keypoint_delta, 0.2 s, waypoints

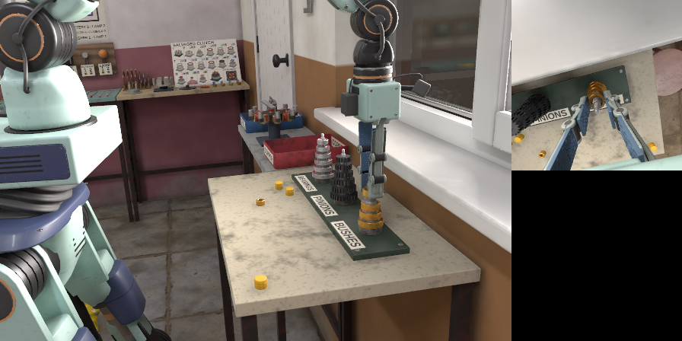R 188 300 828, 0 100 0, 16 0 -99, 29. Base. Camera 1206, -2 30 95, 100 6 0

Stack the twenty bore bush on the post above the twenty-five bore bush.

R500510500502500489498500511 B500500500
